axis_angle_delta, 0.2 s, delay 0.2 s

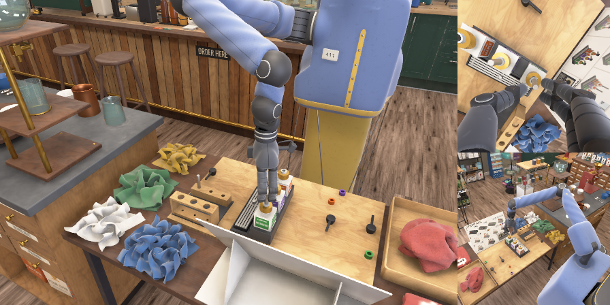R 808 -68 186, 4 5 -100, 87 49 6, 24, tips 0 -24 177, 15 23 178, -15 22 178. Base. Camera 1486 166 803, -74 -38 -56, -45 89 -1

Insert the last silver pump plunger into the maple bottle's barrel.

position: -1.1 -4.9 3.2; rotation: -0.94 0.34 0.01 0.7; gripper: 2.4; thumb: 0.0 -0.1 0.0; index: 0.0 0.0 0.0; middle: 0.0 0.0 0.0
base: 0.0 0.0 0.0
